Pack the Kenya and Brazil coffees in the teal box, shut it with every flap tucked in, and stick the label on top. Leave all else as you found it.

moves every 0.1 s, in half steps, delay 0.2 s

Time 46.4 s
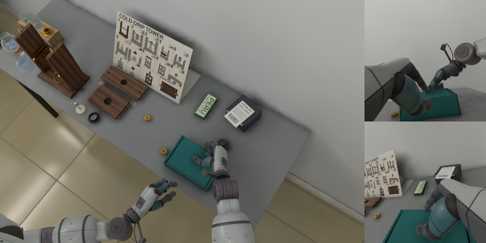C565 R489844369435564542557504582027t523526653i522591655m509554593e515810209 L459839327574553542482575436012t522465653i523419655m509445593e299833279

Ri500499500 L503502503
Ri500499500 L502502505
Rt490499499i500500501
hold
R495518502
hold
R496512500t490497499i500502499 L506498511499500502500t500504501i499496500
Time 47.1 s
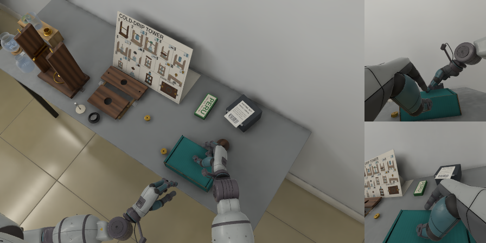C565 R489843369435564542557504582027t522525653i522591655m509554593e515810209 L459839328574553542482575436012t522465653i523419655m509445593e299833279

R496502500 L520494527499502504500t500507500i499493499
R499488502t490496500 L536484546498504506500t500510500i499490499e531504547
R502472501501502498500t491495500 L548472564497506507500i499492500e543500572
R519468495498506499500t496497500 L558464578498508510500e552494591
R542478486495512502500t506500500 L562462584498508512500e558486604
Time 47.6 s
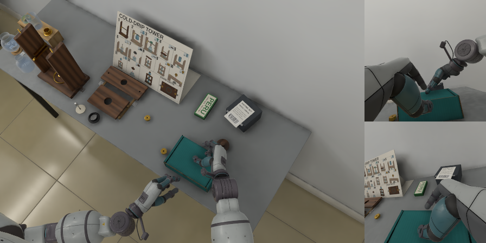C565 R489842369436564542557504582030t514523653i522593654m509554593e515811209 L464837335573556540479574436023t521472653i522412654m509445593e306834288

R560490478492516503500t509501500 L565468586498506512500e561480608
R568494475490518505500 L567476588496506509500e565476603
R570488476490518505500 L568488591497506507500e564472594
R568482473490518505500 L568498591497506507500e565470586
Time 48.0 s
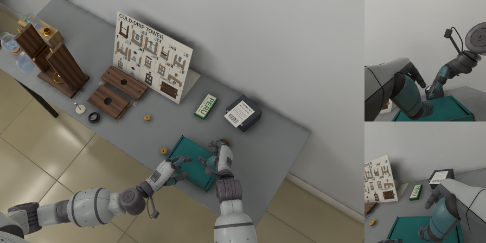C565 R499837366439565545565508576031t519522653i522593654m509554593e517808205 L478830352570562536470571436028t521475653i522408655m509445593e319830309

R560470472490516503500e523474479 L568504591499504508500e566468577
R546460471490516503500e523474479 L566510590499504508500e567468569
R520456476490514503500 L568514589498504506500e569468561
R488464482492512503500 L568514591498504506500e571466554
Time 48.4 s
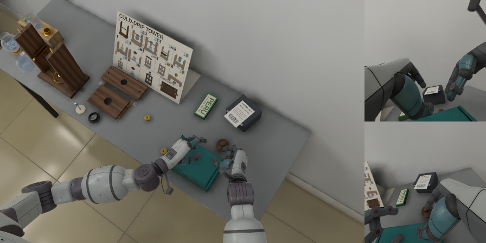C565 R512832360443567548573515566031t521523653i522593654m509554593e521803200 L492830371568566532463568437028t521475653i522408655m509445593e333824326

R471474491495510502500 L565514587e572466547
R470484495496506500500 L560512583499502504500
R479494498497502501500 L552512570
L538506551
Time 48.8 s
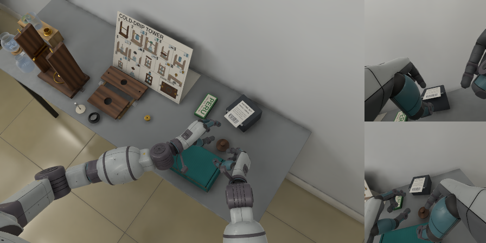C565 R511825357446567550578520559031t521522653i522593654m509554593e521803199 L505832388567568530460567437028t521475653i522408655m509445593e345818334

L521504528501500503500
R501500498500500500500 L506504511
hold
R498500499
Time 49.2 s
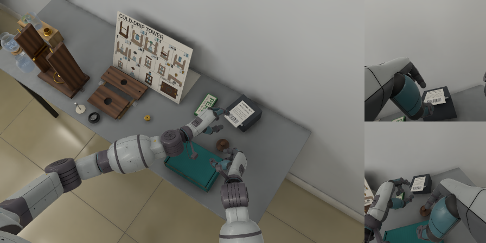C565 R509824357446568550579521558031t521522653i522593654m509554593e520804200 L514834399565570529458566437028t521475653i522408655m509445593e355813339

L501500498
hold
hold
L501502498
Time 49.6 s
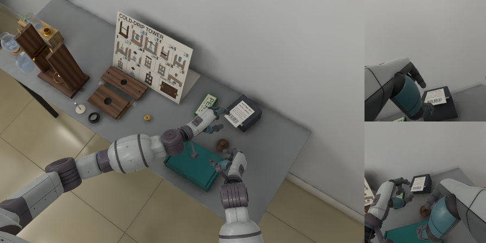C565 R508824356446568550579521558031t521522653i522593654m509554593e520804200 L514834399565570529458566437028t521475653i522408655m509445593e355813339

hold
hold
hold
R500506500t500503500i500498500 L504514501t500496500i500504500
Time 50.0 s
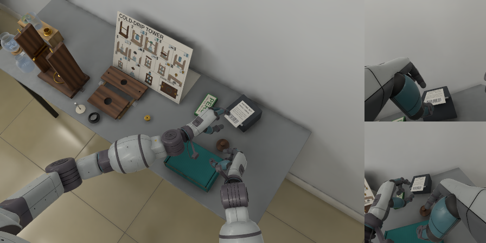C565 R508824356446568550579521558031t521522653i522593654m509554593e520804200 L514834399565570529458566437028t521475653i522408655m509445593e355814339

R500512500t500504501i500496501 L509526505t500494500i500506500
R500516500 L515538510e525508486
R500514500t500504500i500496500 L520538514t500496500i501506500e532506484
R500514500t500505500i501494500 L525530514t500497500i501506500e536504486
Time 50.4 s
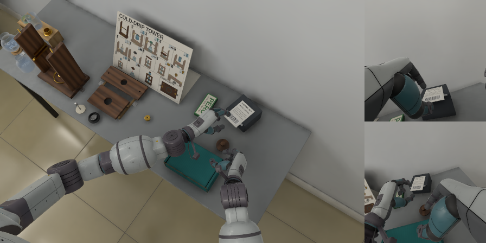C565 R508826356446568550579521558027t521526653i522591655m509554593e519805199 L515838400565570529458566437020t522470653i522413655m509445593e358815337

R500512500t500505500i501494500 L525520514t500497500i501506500
R500512500t500504500 L524510511t500497500i501506500
R500510500t500504500i500494500 L518506509t500496500i501505500
R500510500t500505500i500494500 L511502504i500505500
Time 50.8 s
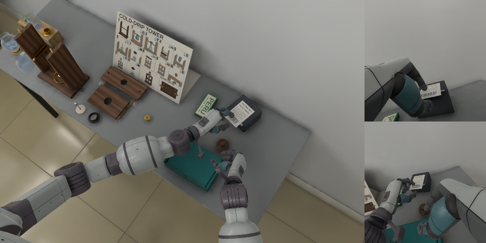C565 R508829357446568550579521558018t521531653i523584655m509554593e519806199 L521843403565570529458566437014t522467653i523420655m509445593e366815334

R500508500i501494500 L504500501t499496500i500505500
Rt500505500i501494500 Lt499496500i500505500
Rt500505500i501494500 Lt500496500i501506500
Rt500505500i501494500 Lt500496500i501506500
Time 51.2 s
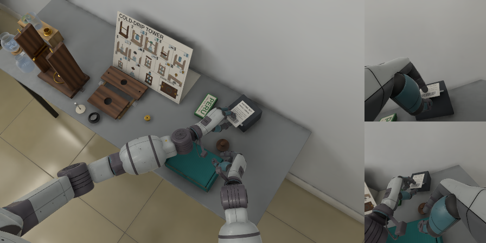C565 R508830357446568550579521558011t522535653i523578655m509554593e518806199 L522844404565570529458566437008t521463653i524425655m509445593e367815334

Rt500505500i501494500 Lt500496500i501506500
Rt500505500i501494500 Lt500496500i501506500
Rt499505500i500494500 Lt500495500
Rt499505500i500494500 Lt500499500i500503499
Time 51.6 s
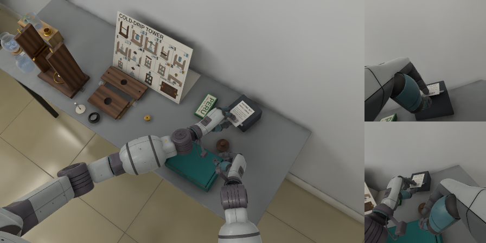C565 R508830357446568550579521558000t522542654i525571655m509554593e518806199 L522843404565570529458566437000t521458653i525432656m509445593e367815334

Rt500505500 L500500500t501496499i501506498m500500498
Rt500506500 L501488503t501492497i501508496m500501496
Rt500506500 L500472500t501489496i501507497
Rt501504499i501495499m500500499 L495452496t501487497i501507498m500500496
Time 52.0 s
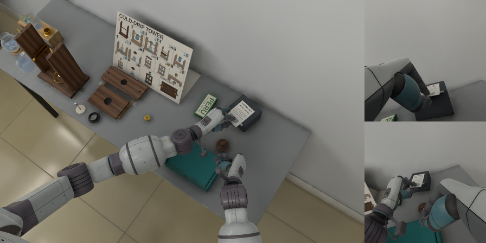C565 R508830357446568550579521558000t521547654i525566655m509554593e518806199 L522842404565570529458566437000t521458653i525437655m509445591e367815334

Ri501496499m500500497 L490438494t501491498i502509497m500500496e474474539
Rt500502499i500497499 L490428492t500494499i501508498m500500496e473468543
Rm500500499 L490428492t501495499i501507498m500500496e476470540
Rt500505499i500498500 L493444491m500500496e481478531
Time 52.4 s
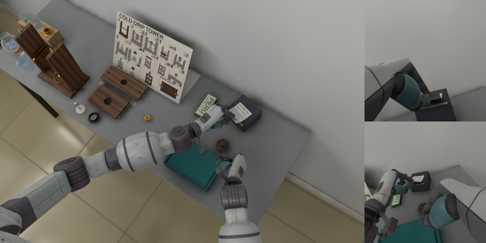C565 R508830357446568550579521558000t521548654i525564655m509554591e518806199 L521830403565570530458566437000t522453652i526437654m509446586e363810341

Rt500503499i500499500 L495458496t501493498i501507497m500500496e487482523
Rt500504499m500500501 L499476497m500500496e495490513
Rt501505499i501496499m500500499 Li501506498m500499497e498494506
Rm500500497
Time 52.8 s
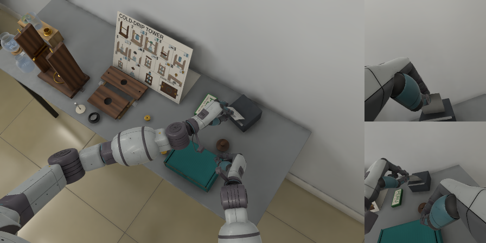C565 R508830357446568550579521558000t521549654i525566655m509554591e518806199 L520821401565570529458566437000t521455653i526439654m509446581e360806346

hold
Rt500502499i500499499m500500499 Lt501490497m500499499
Rt500501499m500500502
Rm500500503 L499500502
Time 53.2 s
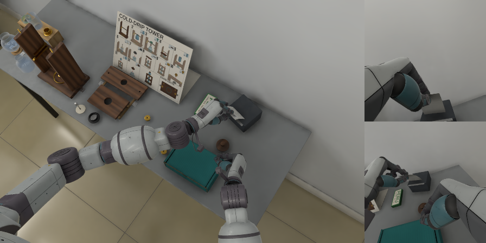C565 R508830357446568550579521558000t521549654i525565655m509554588e518806199 L519821401565570529458566437000t521455653i526439654m509445579e360806346

Ri500502500m500500503
Ri500502501
hold
Rt500504499
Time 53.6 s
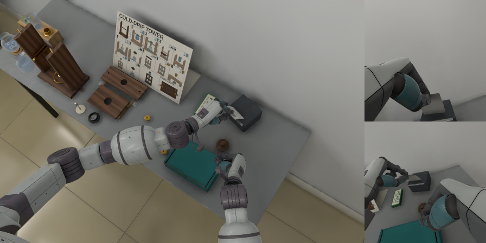C565 R508830357446568550579521558000t521547654i525563655m509554592e518806199 L519821402565570529458566437000t521454653i526439654m509444579e360806346

Rt500506499i500497499m500500498
Rt501509497i501492497m500500497 L493498491501498496500
Rt501505499i501496499m500500496 L481496478507494494500
Rm500500496 L465486458513490490500t502490497
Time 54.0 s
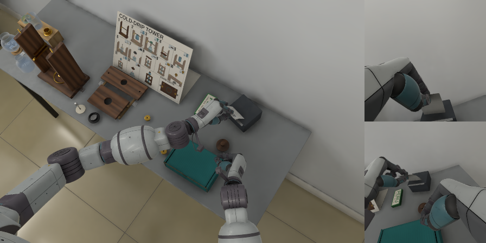C565 R508830357446568550579521558000t521550653i525565655m509554590e518806199 L519820401566569530459566437000t521454653i526439654m509444579e359807345

Rt501503499m500500497 L452468441517486485500e464568426
Ri500497499 L441464430520484482500e459572411
Rt500502499i500499499m500500501 L434470423522482481500e456572399
Ri500499499m500500502 L429488419520482482500e452570391
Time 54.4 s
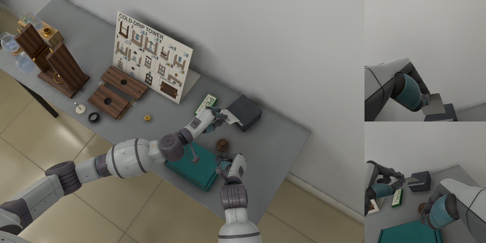C565 R508830357446568550579521558000t521549653i526565655m509554586e518806199 L509815391569559542471576442000t521454653i526439654m509444579e352820332

Rt500502499i500501500m500500503 L425508417519484484500e448562390
Rm500500503 L427524418517486485500e444550397
Rm500500503 L428534420516488487500e440536410
L432542422513490488500e437526424
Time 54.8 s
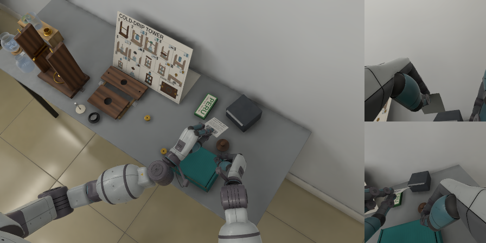C565 R508830357446568550579521558000t521547653i526563655m509554589e518806199 L494814374569545557486585450000t521454653i526439654m509444579e341832310

R500502500 L434548421510492491500e437518435
L442550428507494494500
L454550441
R492502503 L470550461500498500500
